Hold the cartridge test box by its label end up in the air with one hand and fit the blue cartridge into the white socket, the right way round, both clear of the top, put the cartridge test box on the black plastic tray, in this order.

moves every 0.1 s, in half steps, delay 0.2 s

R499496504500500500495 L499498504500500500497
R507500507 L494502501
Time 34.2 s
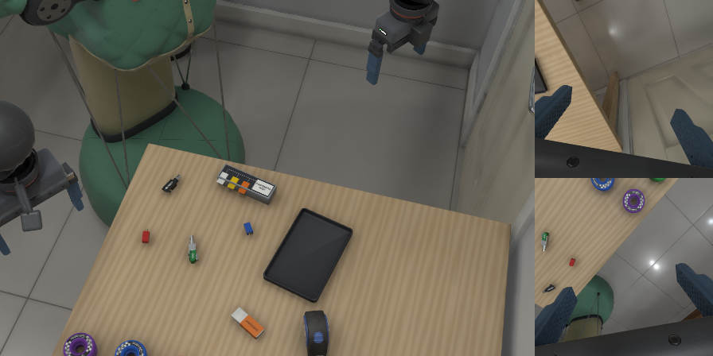C555 R418727384500600500422500437110e310670450 L560736475500600500578500563110e605701591

R516506513500502500482 L486506496504498503489
R533516521500506500500 L470516487507494505500
R550528530500510500481 L451526478509490509490
R567538539500512500500 L434536471512488512500
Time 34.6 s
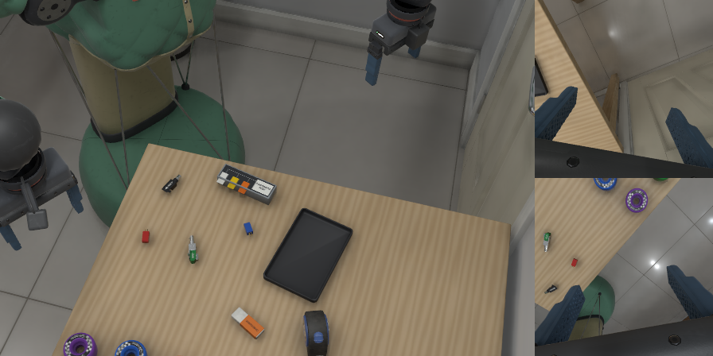C555 R422729386500600500421500439092e312669450 L557738473498600503577499564099e605701588

R579544549500514500482 L422542466514484514489e482512420
R587546554498516500500 L415546463516484517500e479514416
R589548554498516498487 L413544462514484516490
R587550552500516498500 L413546462514484516500
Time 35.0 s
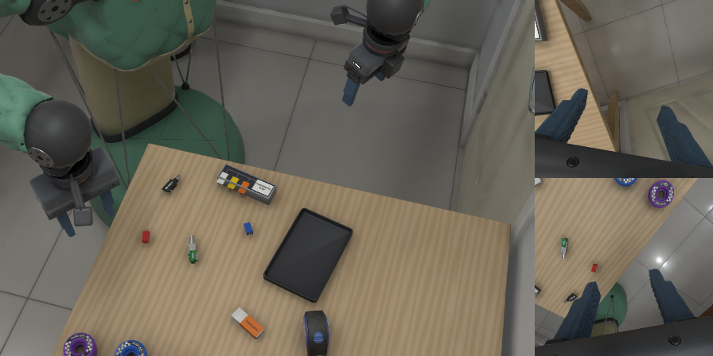C555 R435738393499600500416500446055e320664448 L544746467489599511570500571078e603702578

R583554551500516498496 L415546463513484518495
R581558549500516498500e586500457 L417550463513484518500e478538422
R579564549500516498500e576528441 L419554463513484518500e477540428
R571564541500514498500e565548433 L422556466511484518500
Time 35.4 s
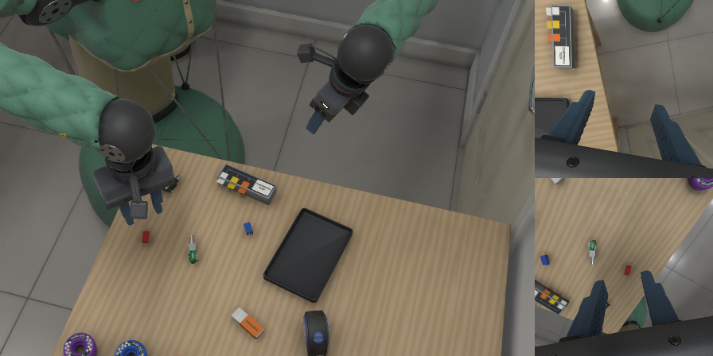C555 R453750403500600500410500456038e337657444 L525756458476595519562500579063e598707561

R565562540500514498500e563556435 L422562466511482520500
R552548532500512498500e551554443 L430560469509484520500
R539534524500508500500e541540458 L439554474507486517500
R520516515 L454538481506490513500
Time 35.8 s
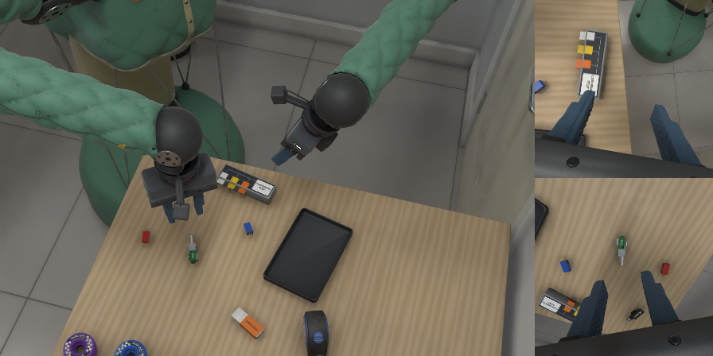C555 R468763411500600500406500466038e349663434 L509769450461589524552499586063e594715548

R509504509498502498500 L469526489503494509500
L483512495501496504500
hold
hold
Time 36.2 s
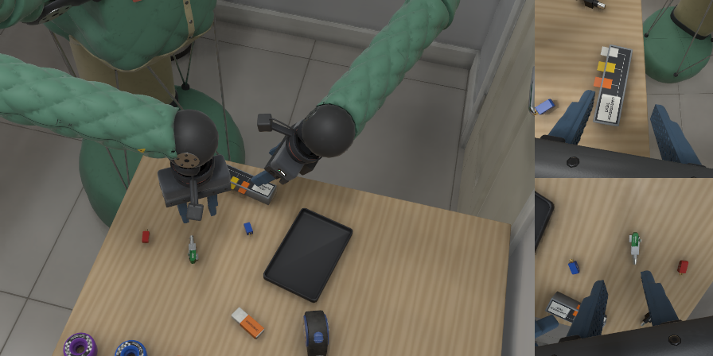C555 R472767414500600500405500469038e354667429 L500777446452584525546500589063e591724541

hold
hold
hold
R499494504 L501494504
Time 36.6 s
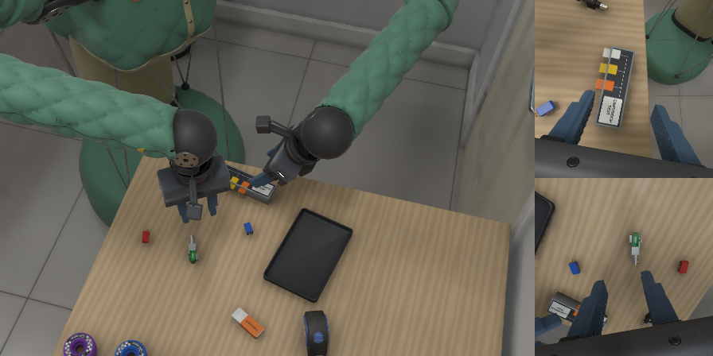C555 R472767414500600500405500469038e353667429 L500778446452584525546500589063e591725541

hold
R499494504
L499496504
hold
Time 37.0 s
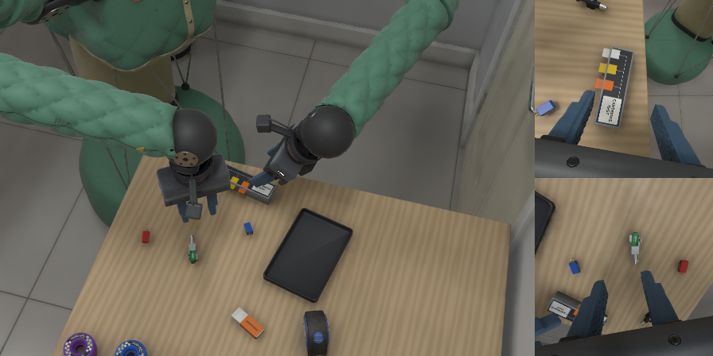C555 R472767414500600500405500469038e353667429 L500777446452584525546500589063e591724541

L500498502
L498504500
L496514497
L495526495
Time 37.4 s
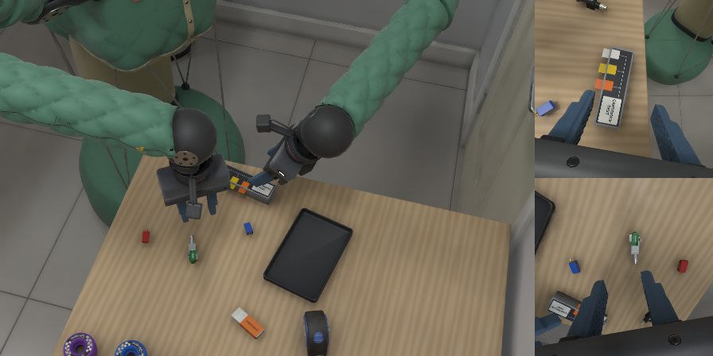C555 R472767414500600500405500469038e353667429 L500778446452584525546500589063e591725541

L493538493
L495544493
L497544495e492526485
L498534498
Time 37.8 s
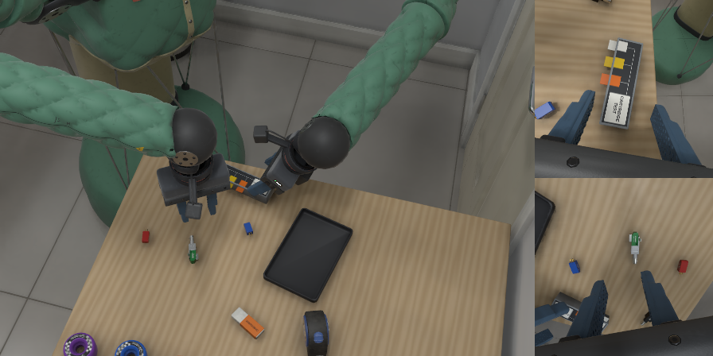C555 R472767414500600500405500469038e353667429 L499784444452584525546500589063e590728539

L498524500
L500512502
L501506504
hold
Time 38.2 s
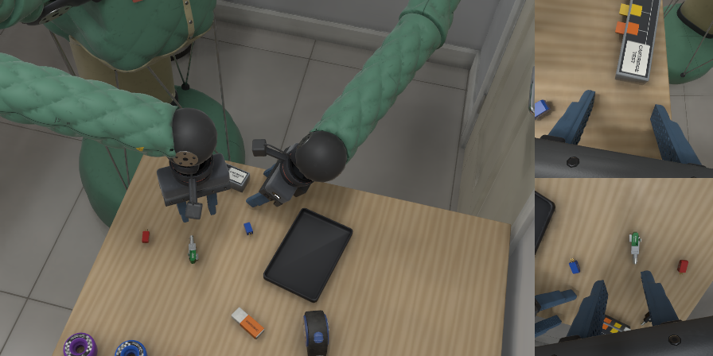C555 R472767414500600500405500469038e353667429 L498791443452584525546500589063e590731537

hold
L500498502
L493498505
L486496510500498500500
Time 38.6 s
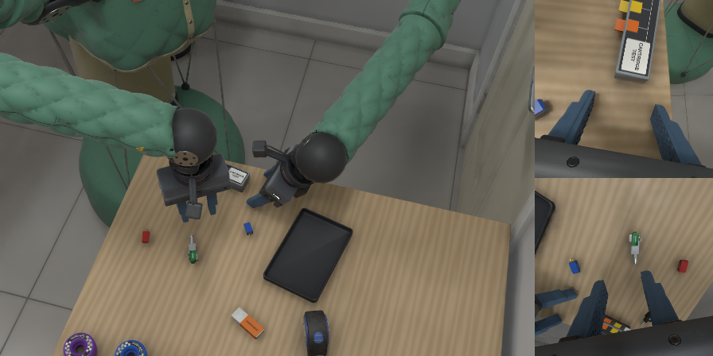C555 R472767414500600500405500469038e353667429 L498792444452584525546500589063e590732538

L476496514
L467496519
L460496524
L460496524500498502500
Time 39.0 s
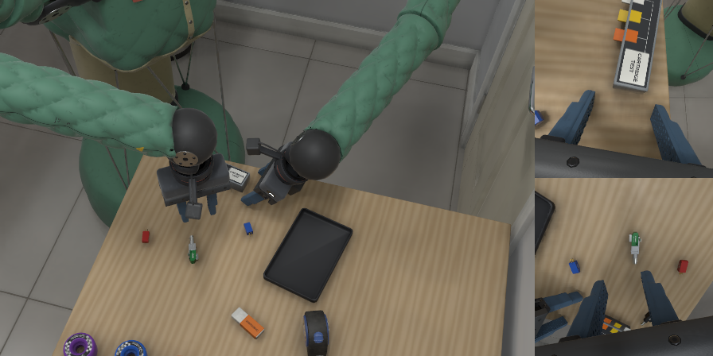C555 R472767414500600500405500469038e353667429 L495792445452584525545500589063e590732537

L466498521e495500493
L475498516e493500491
L484498512e495506491
L489498506e497510493
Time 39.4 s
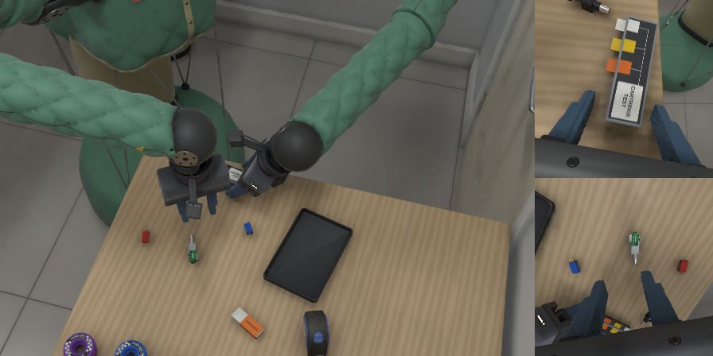C555 R472767414500600500405500469038e353668429 L487792450451584524544500590063e589731537

L495498503e497512493
hold
hold
hold
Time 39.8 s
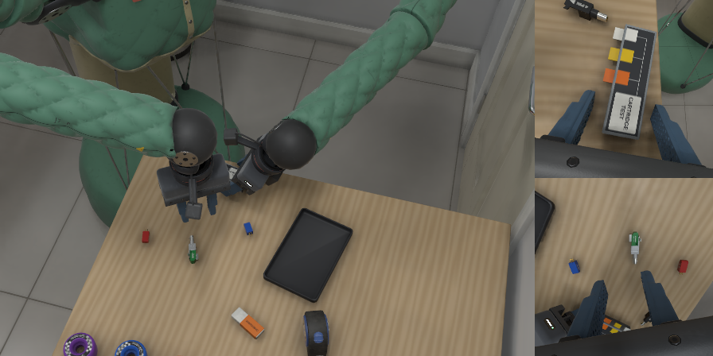C555 R472767414500600500405500469038e353667429 L485792450451584524544500590063e589731536

L499498504498500500460
L499496504498500500460
L502496502500500500460
L502496502500500500460
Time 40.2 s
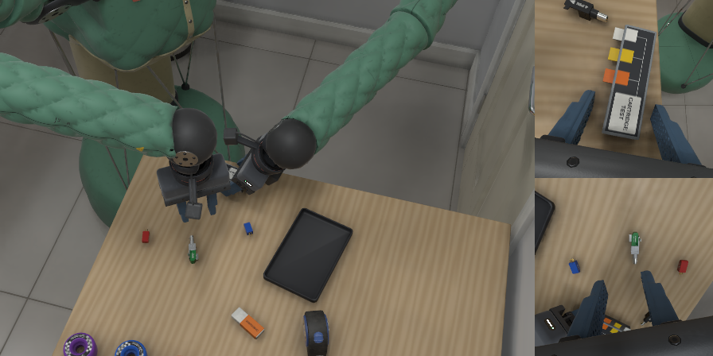C555 R472767414500600500405500469038e353667429 L485792451451584524544501590061e589731537

L500498502500500500490
L500498502500500500490
L500496502500500500490
L500492502
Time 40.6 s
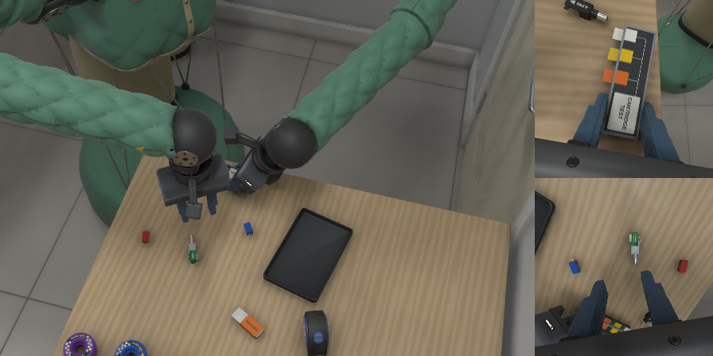C555 R472767414500600500405500469038e353667429 L485792450451584524544501590035e589731537

L502484502
R505500505 L510468502500498500500
R513506510 L522456501500496500500
R524518516 L539446498500496500500
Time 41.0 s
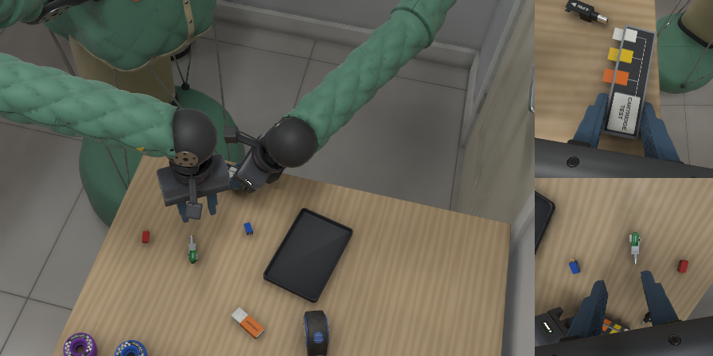C555 R472767414500600500405500469038e353667429 L485790450451584524544500590035e589731537

R533526519500500500497e549524473 L554440494500494500500e511478522
R541534523e557528470 L566442492500492500500
R545540525e560534467 L572448493500492500500
R546540527500500500500e567530472 L578456492500492500500
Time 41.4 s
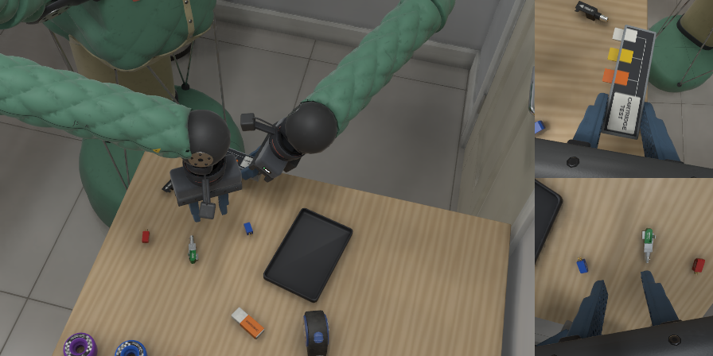C555 R477771417500600500405500469038e359668427 L494779449450584522541500591035e592726541

R548540528e572522477 L582462491500490500500
R545534525e568518482 L586470491500490500500
R539530522e554530476 L588472491498490500500
R526520516e536540475 L580476490498492498500
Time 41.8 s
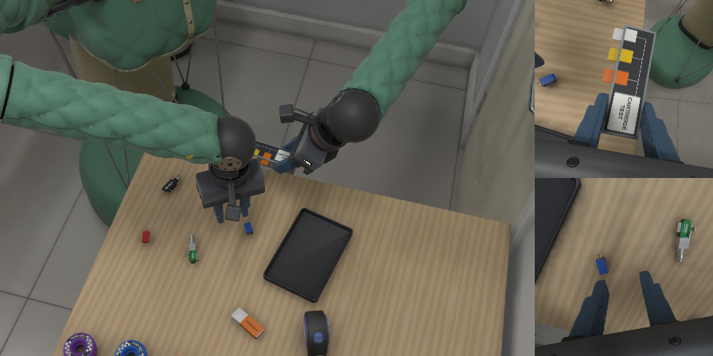C555 R487781422500600500405500469035e370672423 L511771447449584519534500594035e596722549

R515512510e523534479 L566480492500494498500
R505504505e517526484 L549484495500494500500
L529488498500496500500
L514494500
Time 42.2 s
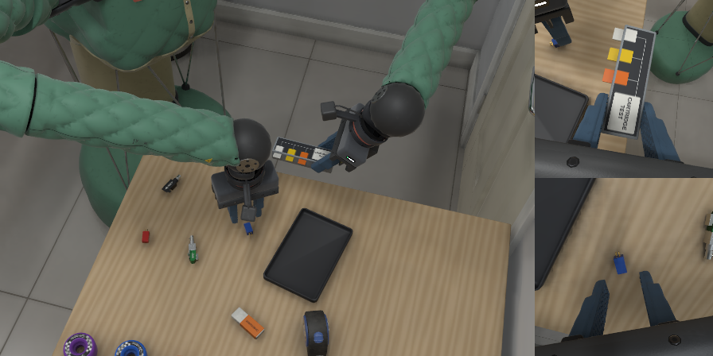C555 R492785424500600500405500469035e377677420 L527767444448584516529500596035e598721555

R499498504
hold
hold
R500496502
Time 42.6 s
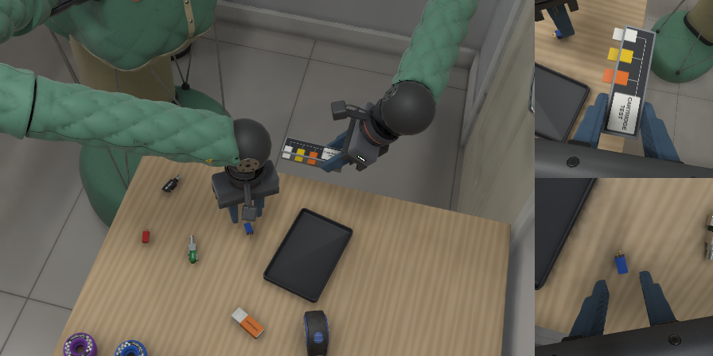C555 R492785424500600500405500469035e377677419 L530766444448584515528500596035e599720556

L499496504
hold
L499496504
hold
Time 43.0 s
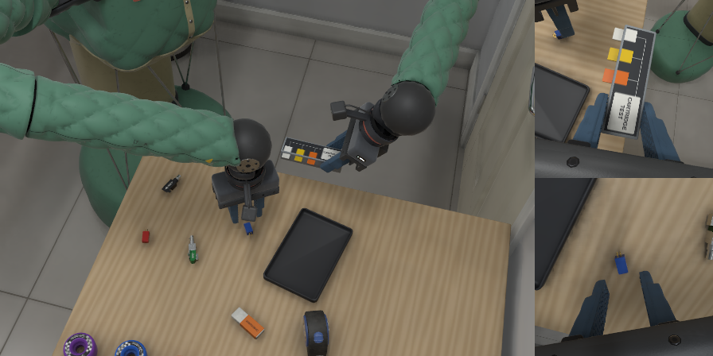C555 R492785424500600500405500469035e377677419 L530766444448584515528500596035e599720556

hold
hold
R502504502500500500496
R502512502500500500494
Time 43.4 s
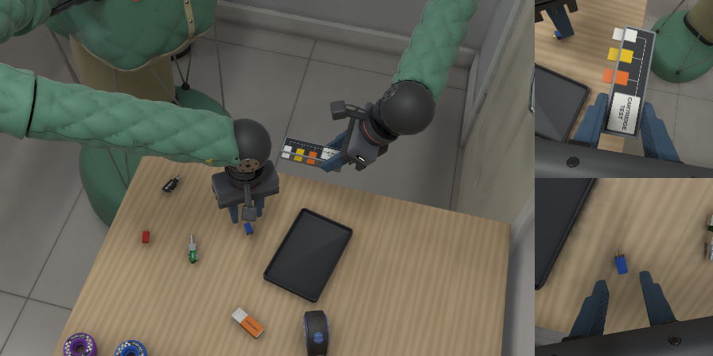C555 R492785424500600500405500469035e377677419 L530766444448584515528500596035e599720556

R500522502
R500526502
R500528502
R500524502
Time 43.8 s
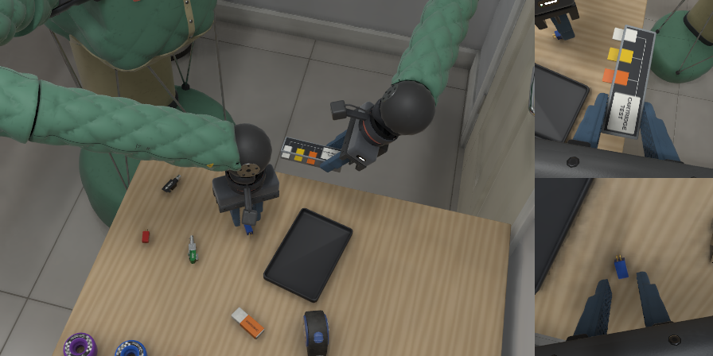C555 R492790424500600500405500469029e378679418 L530766444448584515528500596035e599720556

R499516504
R501506504
R500500502
R500498502
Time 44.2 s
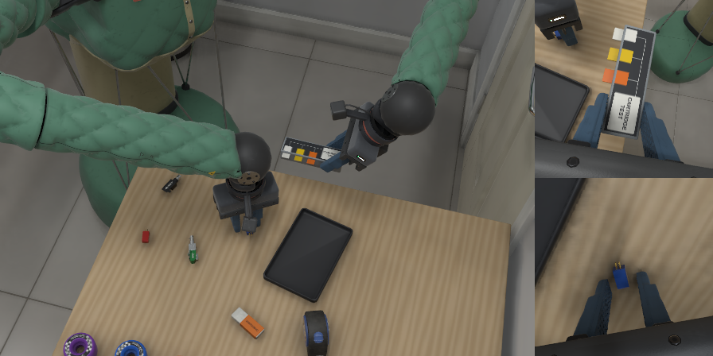C555 R492794424500600500405500469029e379680417 L530766444448584515528500596035e599720556

hold
hold
R500496502500500500471
hold
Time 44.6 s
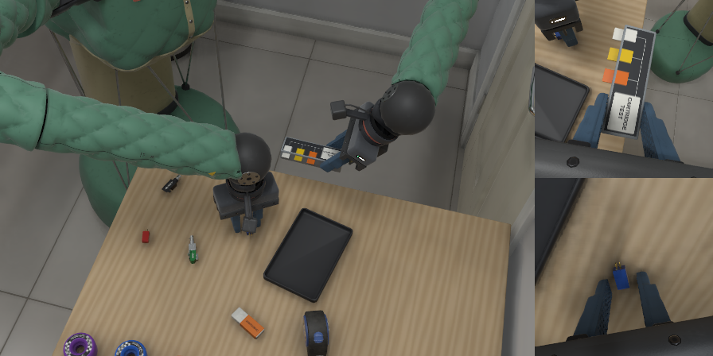C555 R492794424500600500405500469029e380680417 L530766444448584515528500596035e599720556

hold
hold
hold
hold
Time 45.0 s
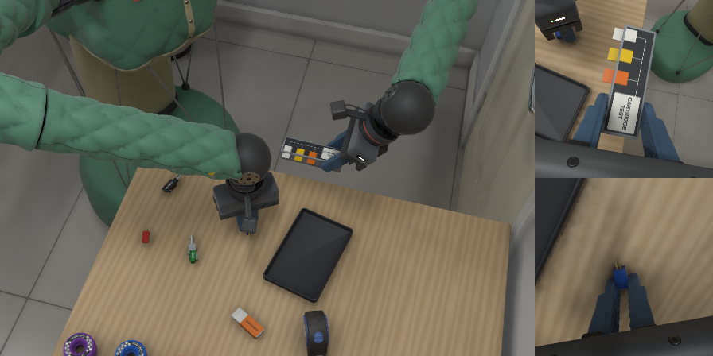C555 R492794424500600500405500469011e380680417 L530766444448584515528500596035e599720556

hold
R500494502500494500500
R500488502500484500500
R501482504500470500500
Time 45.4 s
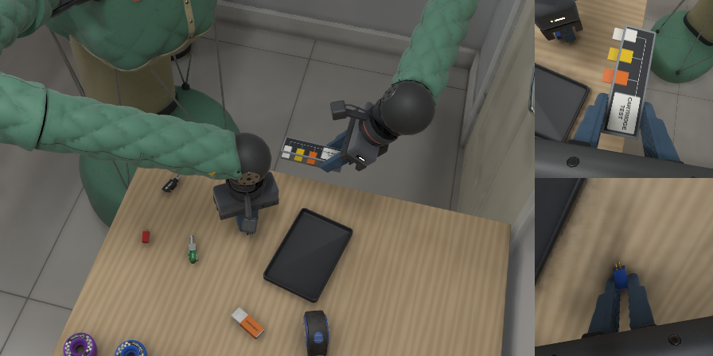C555 R492794424500600500405500468011e380680417 L530766444448584515528500596035e599720556

R503476505500456500500
R505470507500442500500e502520490
R507464507500432500500e502522490
R511464510500424500500e507520491
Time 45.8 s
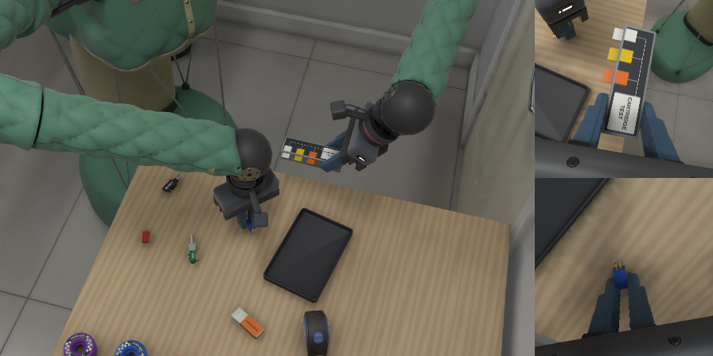C555 R493790424500600501416500445011e378681417 L530766444448584515528500596035e599720556

R514466512500420500500e514518490
R516468513498420500500e518518491
R518468515498420500500e520518491
R518470515500420500500e522518491
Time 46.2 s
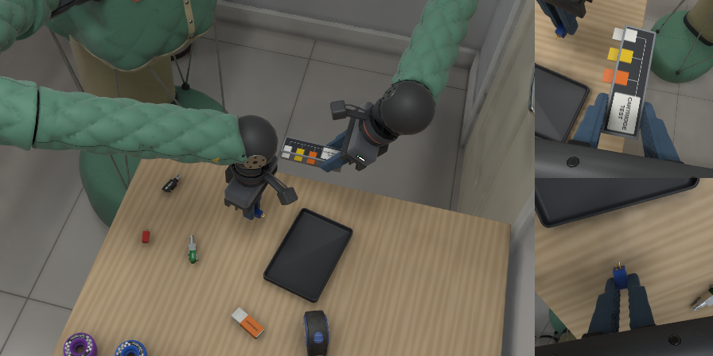C555 R495784426500600501458501409011e377684416 L530766444448584515528500596035e599720556

R518468515500418500500e522518491
R518470515500418500500e522518491
R518472515500420500500e524518492
R520470515500418500500e524516492
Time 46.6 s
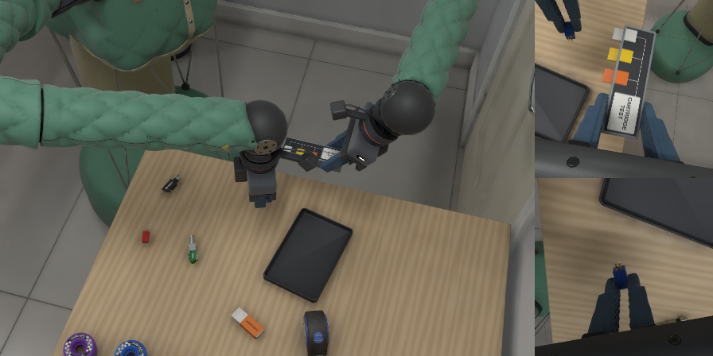C555 R499777429500600500523500403011e379686415 L530766444448584515528500596035e599721556

R518468517498420500500e524516492
R518470517498424500500e524516492
R519474519500426500500e528516492
R519478519500436500500e527514494
